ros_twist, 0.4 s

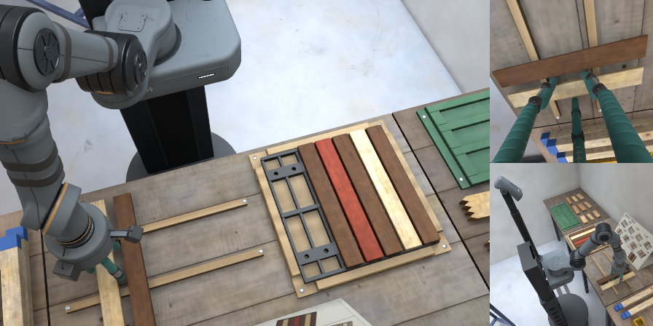R 455 -187 37, 0 0 -100, 87 49 0, 60. Camera 771 11 918, -46 13 -88, 29 96 -1

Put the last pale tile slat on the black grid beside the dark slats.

twist: {linear: {x: -0.002, y: 0.000, z: -0.001}, angular: {x: 0.00, y: 0.00, z: 0.00}}
gripper: {position: 0.043}
